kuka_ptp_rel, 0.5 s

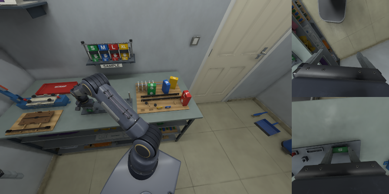R joints 0 58 -15 63 -6 51 53, 634 -266 51, 10 3 -99, 84 54 10, 49. L joints -15 12 2 98 -20 77 24, 409 176 302, 0 0 -100, 0 100 0, 110. Torso joints 566. Base. Head -63 49. Camera 9 -70 737, 29 -59 -75, -89 -45 0

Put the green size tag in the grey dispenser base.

R: PTP_REL {A1 -0.51, A2 1.04, A3 -0.86, A4 -0.87, A5 -0.68, A6 1.41, A7 0.49}
R: GRIP(38.7)
